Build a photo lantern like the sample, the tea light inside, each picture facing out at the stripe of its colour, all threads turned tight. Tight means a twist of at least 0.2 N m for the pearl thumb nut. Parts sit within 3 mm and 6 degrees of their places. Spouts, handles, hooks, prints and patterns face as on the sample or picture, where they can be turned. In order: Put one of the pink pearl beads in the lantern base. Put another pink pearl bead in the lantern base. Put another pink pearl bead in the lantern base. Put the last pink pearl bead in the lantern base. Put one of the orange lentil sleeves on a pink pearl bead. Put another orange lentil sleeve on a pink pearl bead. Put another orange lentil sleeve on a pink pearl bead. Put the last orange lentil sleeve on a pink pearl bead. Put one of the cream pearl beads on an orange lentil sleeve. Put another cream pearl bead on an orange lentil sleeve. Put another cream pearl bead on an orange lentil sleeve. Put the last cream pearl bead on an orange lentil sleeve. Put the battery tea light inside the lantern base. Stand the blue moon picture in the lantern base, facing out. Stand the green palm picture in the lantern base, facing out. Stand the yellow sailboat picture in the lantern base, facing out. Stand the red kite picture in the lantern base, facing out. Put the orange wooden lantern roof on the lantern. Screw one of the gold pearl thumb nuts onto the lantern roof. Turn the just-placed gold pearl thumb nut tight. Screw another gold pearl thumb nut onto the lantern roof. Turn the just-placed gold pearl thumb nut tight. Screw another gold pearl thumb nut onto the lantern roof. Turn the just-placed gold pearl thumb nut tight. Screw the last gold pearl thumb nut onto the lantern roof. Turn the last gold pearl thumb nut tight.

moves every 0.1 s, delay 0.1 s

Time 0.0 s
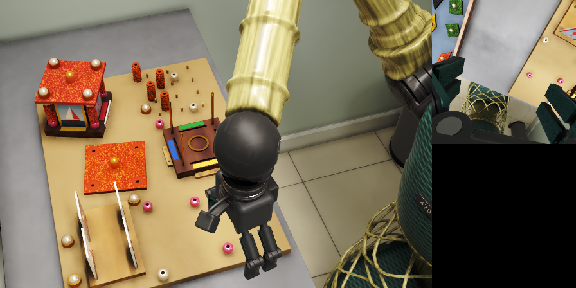C549 R511700375500600499455500589112e539611488

hold
B500500495
B500500482
B500500465
R500499502 B500500450
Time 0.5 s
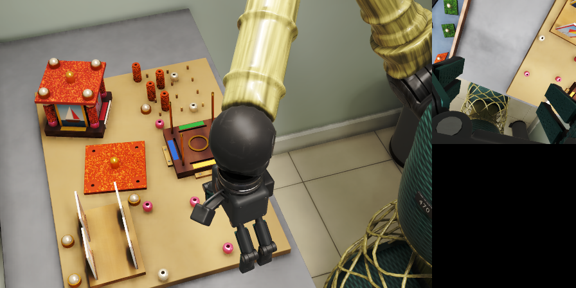C549 R508700380500600500458500591112e540611490

R500499502 B500500440
R500500502 B500500435
B500500435
B500500440
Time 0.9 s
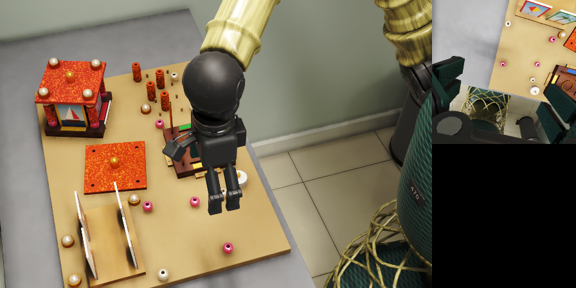C549 R499700408500600499475500597112e549611509

B500500450
R500500498 B500500465
B500500482
R500500497
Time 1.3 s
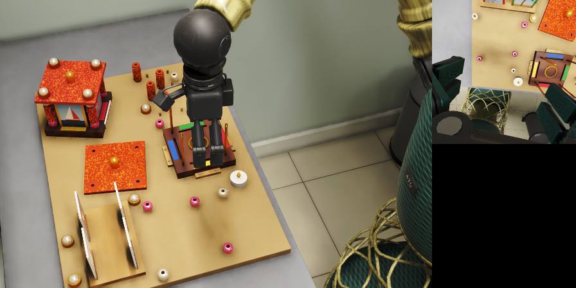C549 R495700428500600499488501599112e560611524

hold
hold
hold
hold
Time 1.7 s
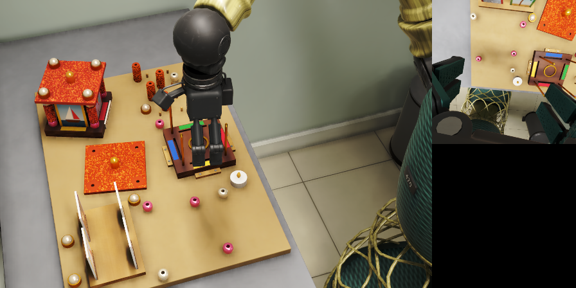C549 R495700428500600499488501599112e560611524

hold
Re499497500
R500501500e498494499
Re496491499
Re496490499
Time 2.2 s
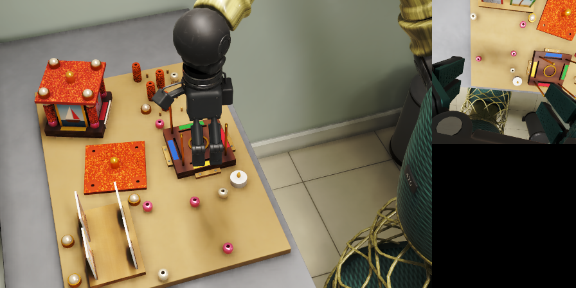C549 R495700428500600499488500599112e560609524

Re495488499
Re494486498
Re494484498
Re494483497
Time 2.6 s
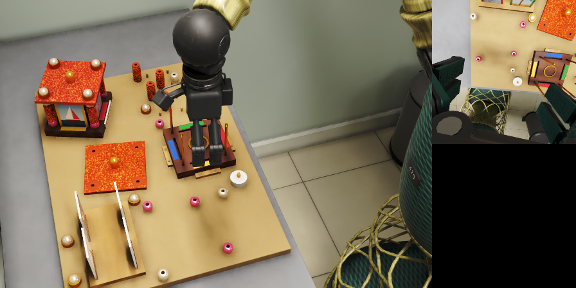C549 R495700428500600499488500599112e558604523

Re494483497
R501500500e493483497
Re493483497
Re493483496
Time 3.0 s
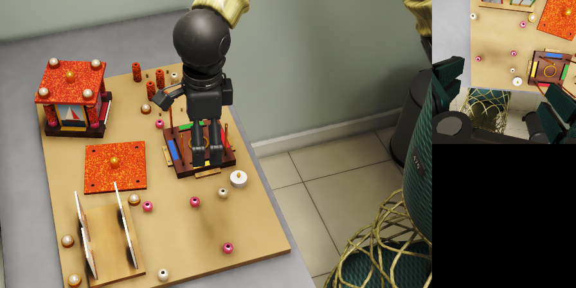C549 R495700428500600500488500599112e555597522

Re493484496
Re494486497
Re495488497
R500499500e496490498
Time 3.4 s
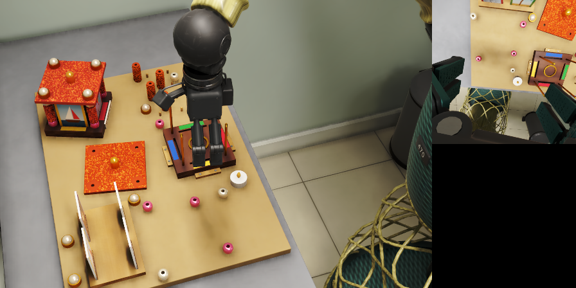C549 R495700428500600500488500599112e552590520

Re497492499
hold
hold
hold
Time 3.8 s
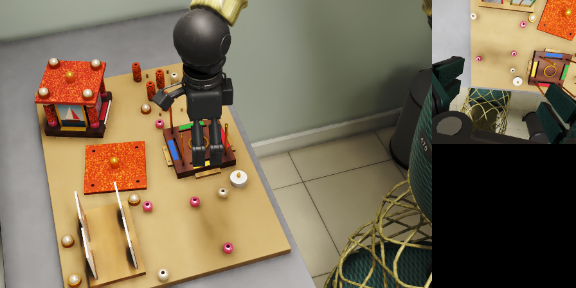C549 R495700428500600499488500599112e550587519

hold
R503495495500500500460
R506494489500500500460
R509507484500500500460
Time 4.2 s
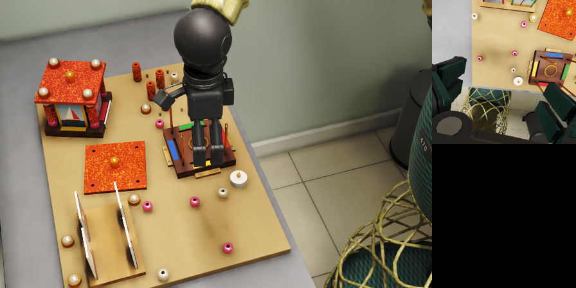C549 R495699427500600499488501599100e551587519

R510524482500500500460
R510540482500500500466e485506473
R510550482e480510470
R510554483500500500500e479514466
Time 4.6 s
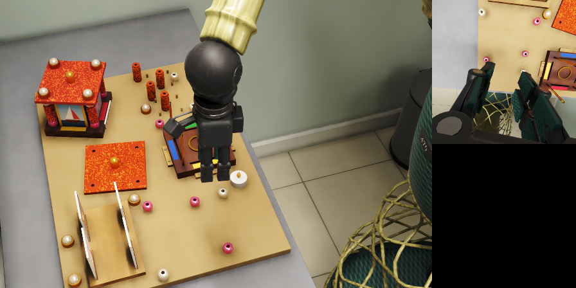C549 R500711419500600500488500599038e548588510

R511555483e481516464
R510554483e482518463
R510553483e482519462
R509548484e485519464
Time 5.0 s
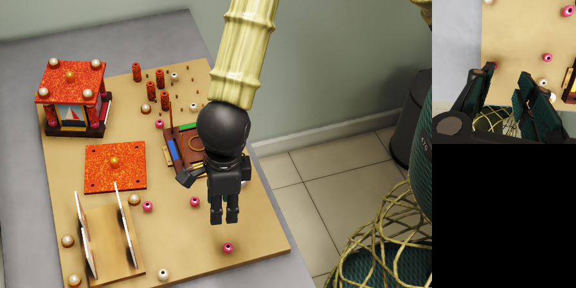C549 R504735412500600500488500599038e539594494

R507540487500500500500e488517469
R505526492
R503513496
hold
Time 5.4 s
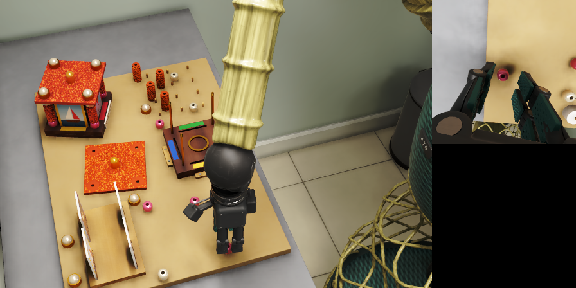C549 R507750407500600500488500599038e534602481

R500501500
hold
hold
R500507500
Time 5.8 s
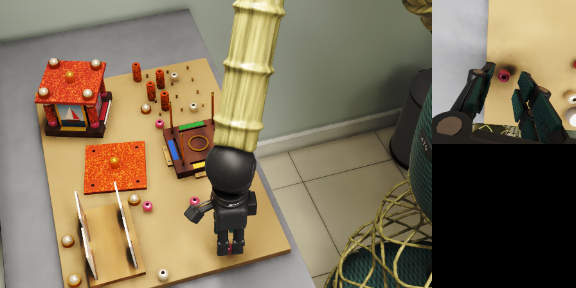C549 R507751407500600500488500599038e534602480

R500514499
R499517499
R499514500
R500507501
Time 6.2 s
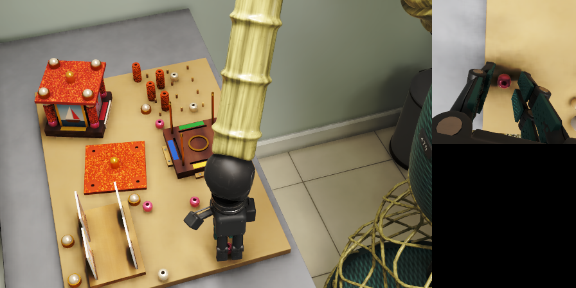C549 R506757407500600500488500599038e532605477

R501502500
hold
hold
R500499500500500500475
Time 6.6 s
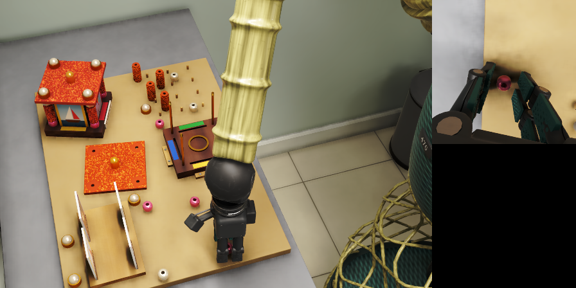C549 R506758407500600500488500599038e532605476

hold
hold
hold
R500500499500500500492
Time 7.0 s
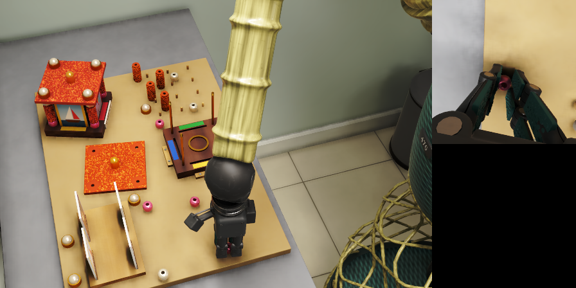C549 R506758407500600500488500599018e532605476

R500498499500500500492
R500495501
R500485505e504492513
R500476512e507487524
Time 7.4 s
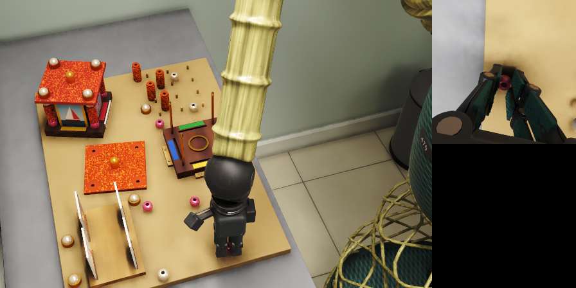C549 R506756407500600500488500599018e532605476

R500469527e511481537
R500466542e515478549
R500466550e518478556
R500468553e520481558
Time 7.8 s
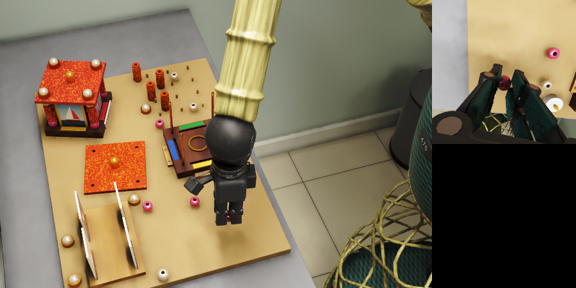C549 R506743420500600500488500599018e537597492

R499469554e522483559
R499469555e524486559
R500470555e527489559
R500471555e529492558
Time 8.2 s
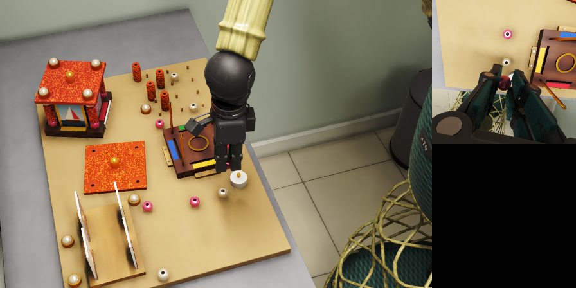C549 R506729444500600499488501599018e546590517

R499473550e529495553
R500476543e526497544
R500484529e518498529
R499491516
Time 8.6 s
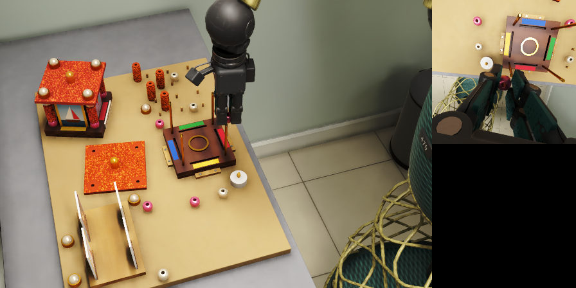C549 R506718464500600499488501599018e558587541

R499497506
hold
hold
R499509498
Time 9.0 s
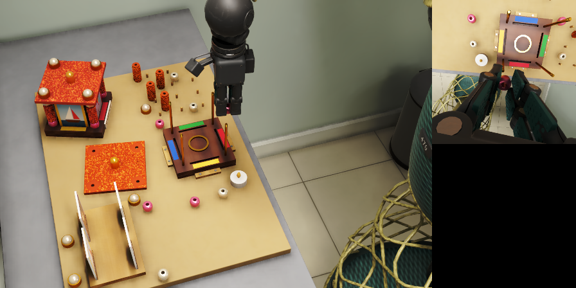C549 R506717467500600500488500599018e561587545

R498519497
R498520497
R500515498
R501510499
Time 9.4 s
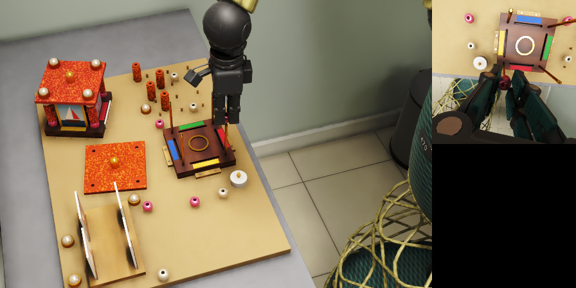C549 R505724466500600500488500599018e557588541

R501509500e495504499
R500514500e492506498
R500522500e487506492
R500531500e482508486
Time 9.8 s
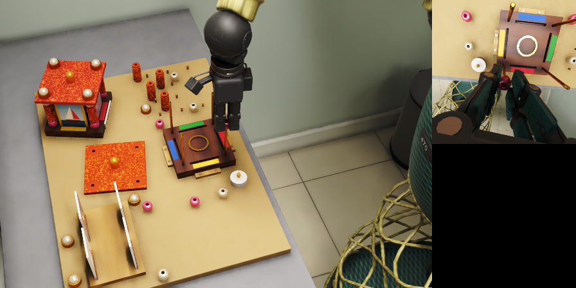C549 R505729466500600500488500599018e554590540

R500538499e478510481
R500539499e477512479
R500536500e479511480
R501527501e485509485
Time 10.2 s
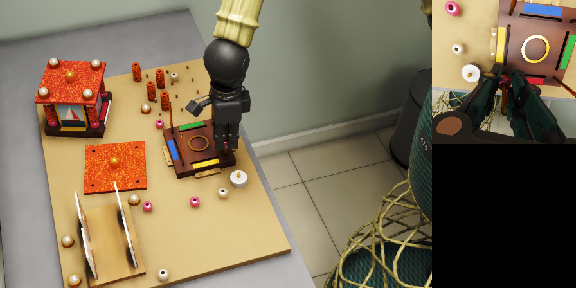C549 R505746466500600500488500599018e545594532

R501517500e490506489
R500507499
R500502499
hold
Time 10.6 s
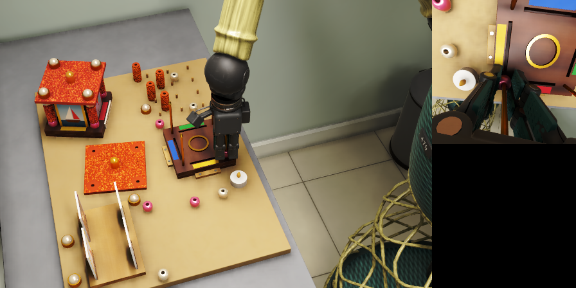C549 R505752466500600500488500599018e540597527

hold
R500499500500500500520
hold
hold
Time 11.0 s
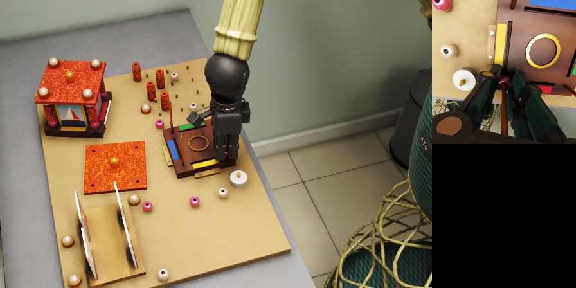C549 R505752466500600500488500599028e540597527

hold
hold
R500498500
R500494500
R500481500
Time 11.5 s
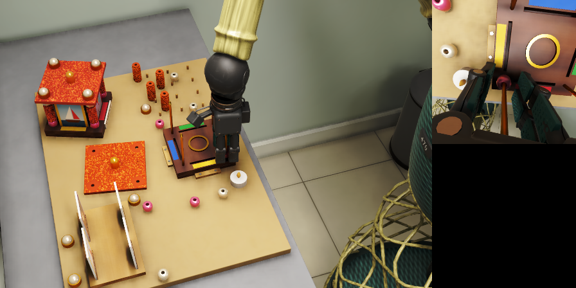C549 R505752466500600500488500599038e540597527

R500466499e520488520
R500450499e529484527
R499443497e532484527
R494450488e521488514
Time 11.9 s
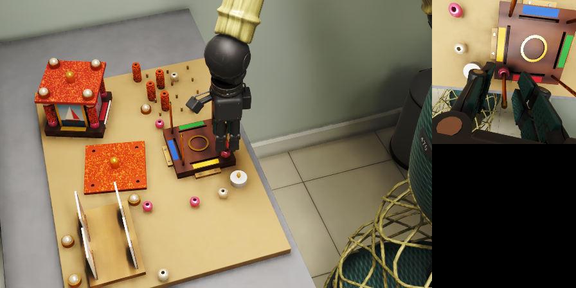C549 R505738466500600500488500599038e548592535

R488467477e505495496
R481493465e485503475
R478516460e470511462
R478536461e462518455
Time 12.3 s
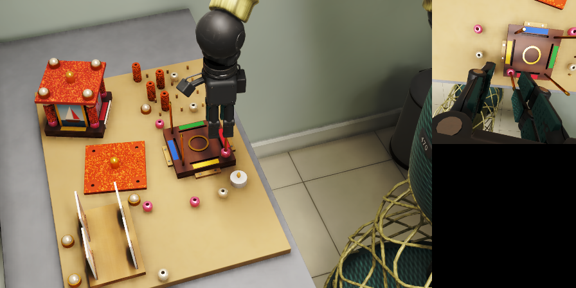C549 R500724457500600500488500599038e552590534

R481548464e460524453
R484551468e463527456
R485546472499500501500e469526461
R490533479e479519472
